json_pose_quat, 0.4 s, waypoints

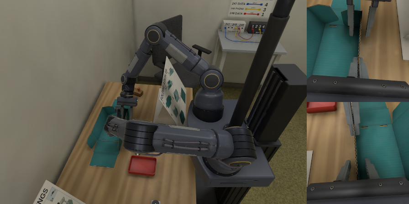R 500 -202 48, 7 57 -82, 99 -12 0, 36. L 510 -110 56, -5 -59 -81, -99 12 -2, 2. Base. Camera 349 607 904, 0 -74 -67, -100 1 0
{"right": {"position": [0.500, -0.202, 0.048], "rotation": [0.200, -0.712, -0.634, -0.228], "gripper": 0.036}, "left": {"position": [0.510, -0.110, 0.056], "rotation": [0.224, 0.630, -0.712, 0.213], "gripper": 0.002}, "base": [0.000, 0.000, 0.000]}

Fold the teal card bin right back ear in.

{"right": {"position": [0.500, -0.200, 0.045], "rotation": [0.200, -0.712, -0.634, -0.229], "gripper": 0.000}, "left": {"position": [0.510, -0.110, 0.054], "rotation": [0.225, 0.631, -0.712, 0.212], "gripper": 0.018}}
